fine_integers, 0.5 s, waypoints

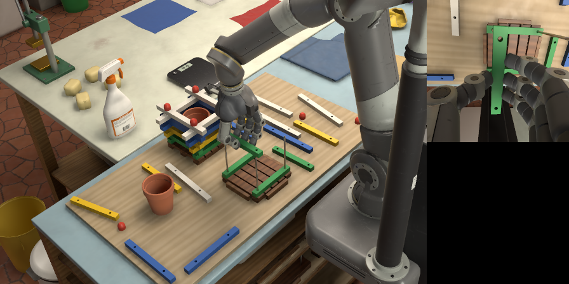R 475 38 208, 0 -7 -100, -1 -100 7, 12, tips 0 -19 175, 30 17 178, 0 17 178, -30 17 178. Base. Camera -416 905 1244, 58 -50 -64, -70 -71 -9
47519,3783,20755,30665,-155,1,1201,0,-1855,17461,3034,1675,17755,0,1675,17756,-3034,1675,17756,0,0,0

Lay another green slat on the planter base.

47500,4298,13820,30668,-158,6,24,0,281,16426,3034,415,17268,0,415,17269,-3034,415,17269,12,0,1
